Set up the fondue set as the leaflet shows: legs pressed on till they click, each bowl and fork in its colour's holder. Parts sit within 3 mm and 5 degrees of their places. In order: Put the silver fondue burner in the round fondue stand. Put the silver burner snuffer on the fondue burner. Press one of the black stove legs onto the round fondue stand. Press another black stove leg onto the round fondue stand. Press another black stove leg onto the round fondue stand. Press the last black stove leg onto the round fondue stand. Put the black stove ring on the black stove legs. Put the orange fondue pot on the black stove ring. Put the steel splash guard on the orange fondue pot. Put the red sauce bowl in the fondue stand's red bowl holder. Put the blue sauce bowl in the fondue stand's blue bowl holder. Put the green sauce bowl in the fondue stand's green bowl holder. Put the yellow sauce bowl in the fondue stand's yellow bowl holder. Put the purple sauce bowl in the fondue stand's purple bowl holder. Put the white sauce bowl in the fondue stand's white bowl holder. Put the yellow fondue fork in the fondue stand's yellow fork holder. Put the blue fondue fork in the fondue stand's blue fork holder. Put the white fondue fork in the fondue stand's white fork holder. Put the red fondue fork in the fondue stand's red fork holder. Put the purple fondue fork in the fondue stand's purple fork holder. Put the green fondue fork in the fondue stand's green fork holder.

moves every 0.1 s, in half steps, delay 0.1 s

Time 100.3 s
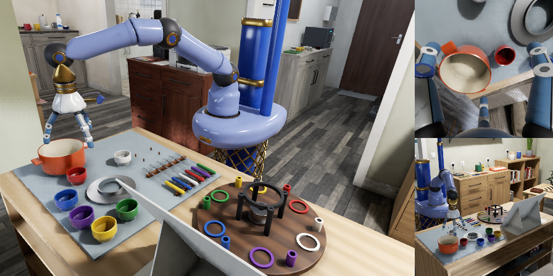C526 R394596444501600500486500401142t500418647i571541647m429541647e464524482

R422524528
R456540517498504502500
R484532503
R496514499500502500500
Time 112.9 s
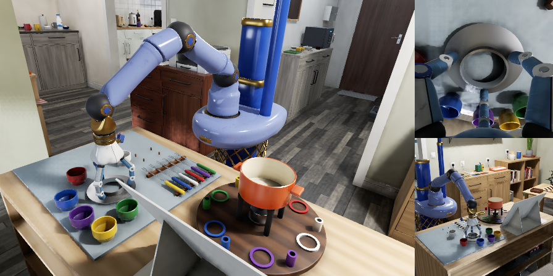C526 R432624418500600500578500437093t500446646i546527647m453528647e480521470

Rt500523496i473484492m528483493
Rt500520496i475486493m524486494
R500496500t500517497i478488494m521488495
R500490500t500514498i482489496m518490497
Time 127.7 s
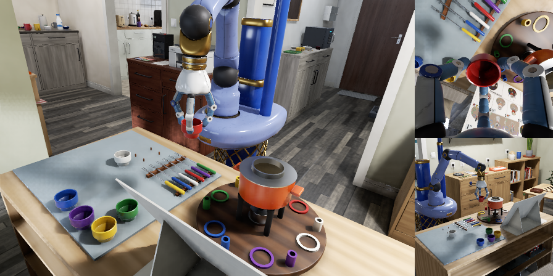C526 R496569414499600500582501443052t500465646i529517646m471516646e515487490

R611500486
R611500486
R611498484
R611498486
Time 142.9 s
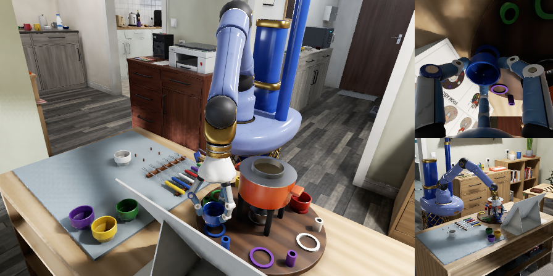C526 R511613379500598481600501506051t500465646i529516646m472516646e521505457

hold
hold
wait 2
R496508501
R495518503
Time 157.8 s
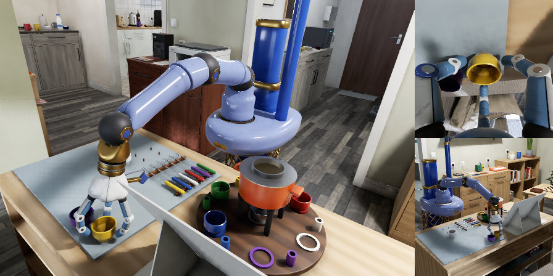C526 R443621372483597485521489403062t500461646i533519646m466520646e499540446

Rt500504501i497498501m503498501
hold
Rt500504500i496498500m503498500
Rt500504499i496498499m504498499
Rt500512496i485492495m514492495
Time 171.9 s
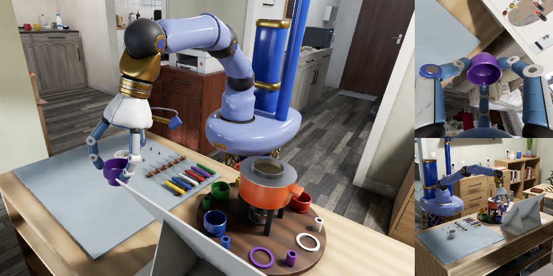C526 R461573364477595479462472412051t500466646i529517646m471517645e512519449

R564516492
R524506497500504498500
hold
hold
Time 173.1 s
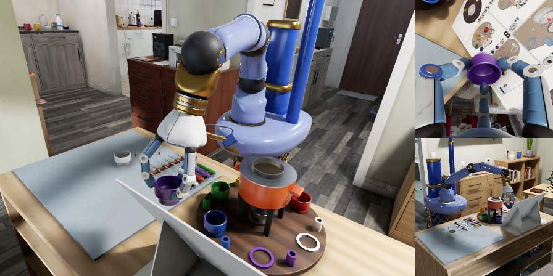C526 R488576355479596481454473416051t500466646i529517646m471517645e533517441

B494537499
B495529500
Rt500512496m514491495 B497519500
hold
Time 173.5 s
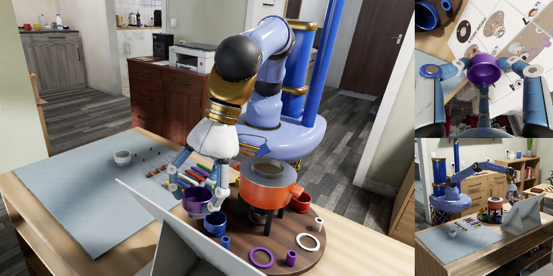C526 R501576347478596481454473416051t500466646i529517646m471517645e547517433

hold
hold
Ri485492494
hold
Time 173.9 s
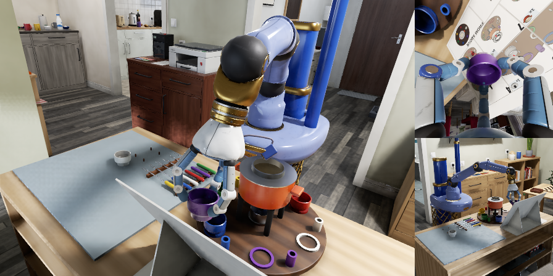C526 R502576346479596481454473416051t500466646i529517646m471517645e548517432

hold
R541520500502506498500
R580542503503512495500
R600556509505514495500
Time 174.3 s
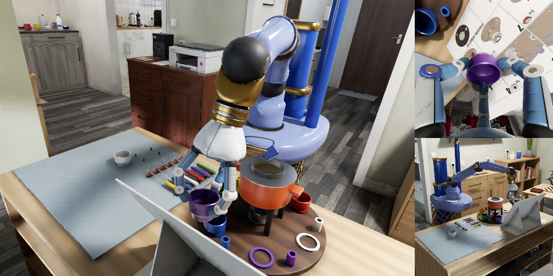C526 R505577346479596482452474416051t500466646i529517646m471516645e550516432

R593562516507514495500
R584570522509512496500
R579574527509510496500
R572576535509510496500
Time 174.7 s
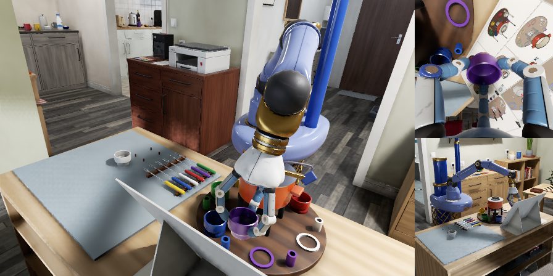C526 R524591349481597488443479420051t500466646i529517646m471516645e561514432

R562578537510508498500
R545572530508506498500
R527562521506504499500
R513544512i485490495m515492495
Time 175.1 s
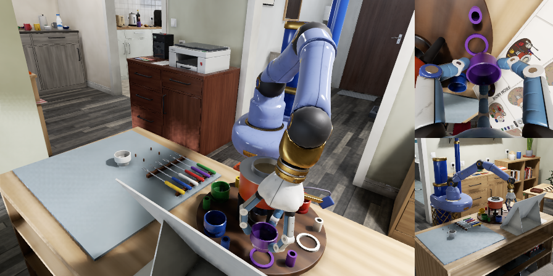C526 R537607356481598495439484423051t500466646i529517646m471516645e569516431

R505528503
R500514500
hold
hold
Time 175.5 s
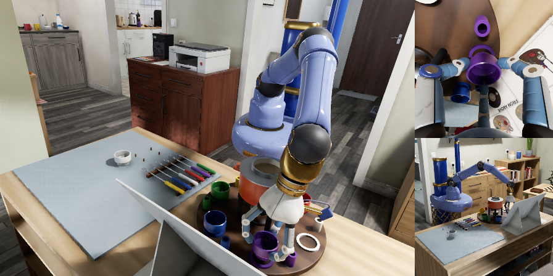C526 R538614357482598496438486423051t500466646i529517646m471517645e570518430

hold
R500506502
R501516504498500502500
R500518502
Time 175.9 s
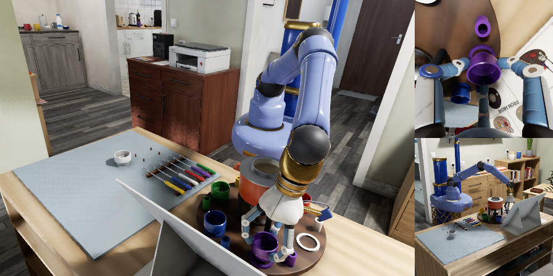C526 R538615357482598496438486423051t500466646i529517646m471517645e570518430

R500514500
R498512500
R498512502
hold
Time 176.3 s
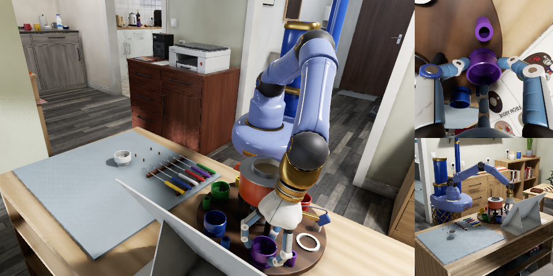C526 R538619357481598496438485423051t500466646i529517646m471517645e570520429

hold
R500500500
hold
Rt500509498i489493496m510494497
Rt500503499i496498499m504498499
R500498500t500499500i501500500m499500500
Rt500499500i501501500m499501500
R500498500t500498500i501501500m499501500
Rt500498500i502501500m498501500
Rt500495500i505503500m496502500
Rm495502500
Rm496502501
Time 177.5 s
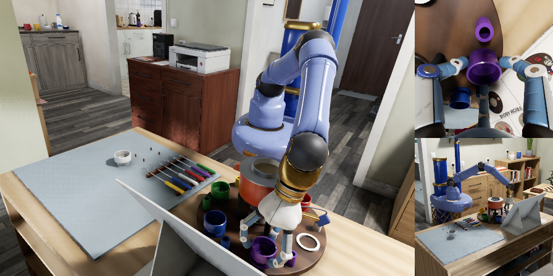C526 R538618357481598496438485423059t500462646i532519646m468519646e570520429

R500498500t500498501
R500490500
R500482500
R500474500
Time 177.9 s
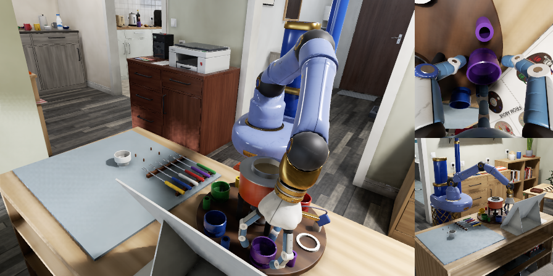C526 R538617357481598496438485423067t500458647i536521646m464521647e570519429

R498470498500498500500t500497500i503501501m497502500
R484458491498494500500i504502501
R466448482496490503500t500497500m497502500
R444440476495484503500
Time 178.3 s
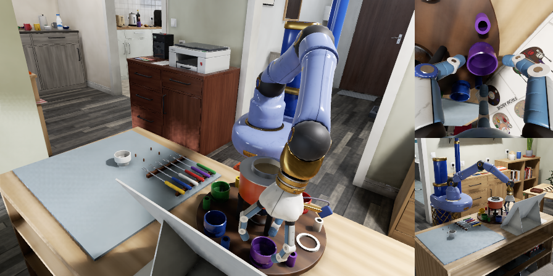C526 R536610356481598494440484422072t500456647i538522647m462522647e568516431

R428436477495480505500
R415438484495476507500
R409444494500474508500
R405450505502472510500
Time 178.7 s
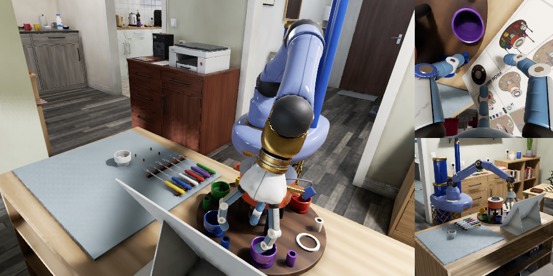C526 R523598352478597489451479415074t500455647i539523647m461523647e562514432

R402456511504470509500
R402464521508470509500
R400470528510470508500
R399478536512470508500
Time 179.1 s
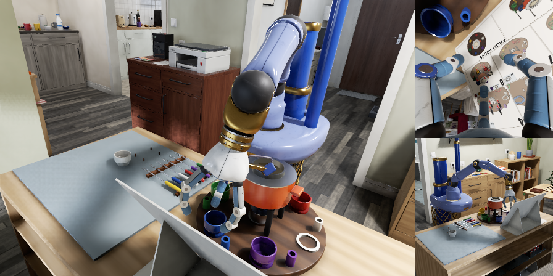C526 R503589355475596487472480406074t500455647i539523647m461523647e551512435

R403482544513468506500e456500513
R406488549513468506500
R409492555515468505500
R412498560517470503500
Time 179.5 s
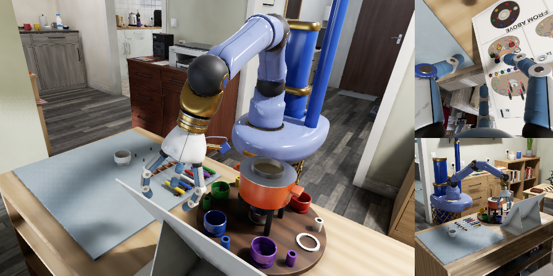C526 R480585365473596490497489401074t500455647i539523647m461523647e539512439

R415502564519470502500
R418506569518468500500
R421508573518468498500
R424512578520470496500
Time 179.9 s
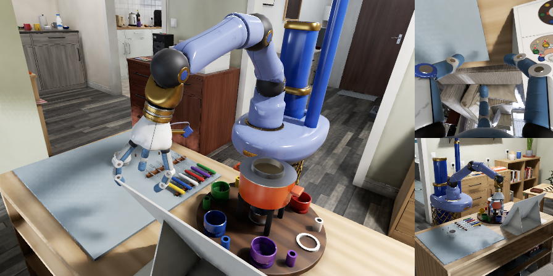C526 R465586377473596496517501402074t500455647i539523647m461523647e531513442

R430516581520470496500
R437518584519470494500
R439518585517470493500
R442522589516470491500
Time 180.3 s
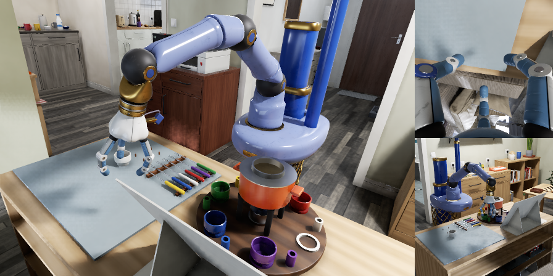C526 R450589394477597504539513409074t500455647i539523647m461523647e521514447

R446524590516470489500
R454526595516470487500
R458528596515470485500
R462530597515472485500
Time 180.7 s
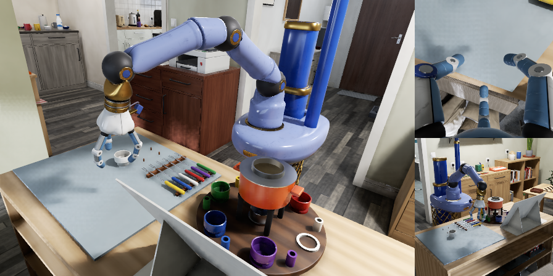C526 R438595415484598512561519423074t500455647i539523647m461523647e510516456

R466530596513472483500
R472530597511472482500
R477532600509472482500
R483534599508474480500
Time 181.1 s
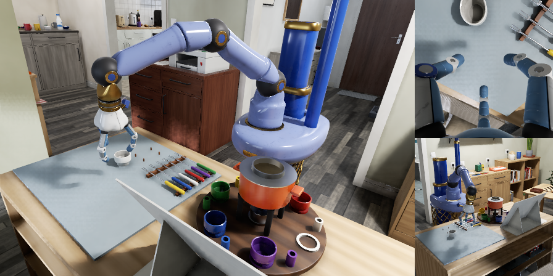C526 R431601436493598518578516439074t500455647i539523647m461523647e503518464

R488532596506476480500
R492528581505480483500
R498524564503484485500
R501522535e491510508
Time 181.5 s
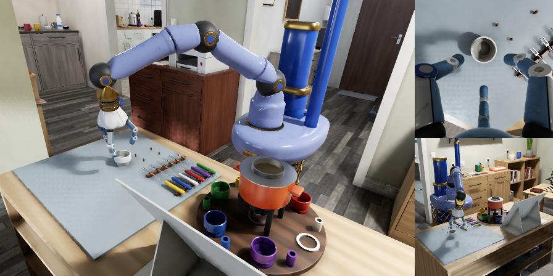C526 R429608454503598521588507454074t500455647i539523647m461523647e497520472

R501522514
hold
R500504500500500500500
hold
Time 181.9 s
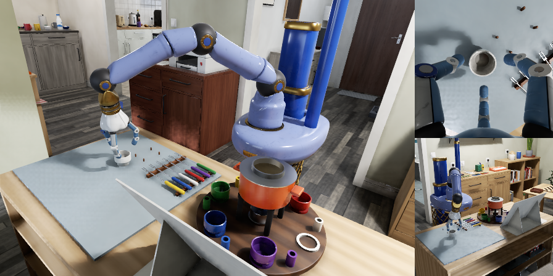C526 R429611457505597522589506456074t500455647i539523647m461523647e497521472

hold
R500524502
R501546506
R501546506
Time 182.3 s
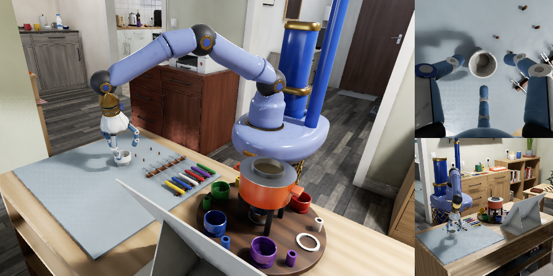C526 R430614458505597522589505456074t500455647i539523647m461523647e496522471

R500530502t500503500i497499500m502498500
R500518500t500505500i495498500m504497500
R500514500t500501500i499499500m501499500
Rt500506499i492495498m508496499
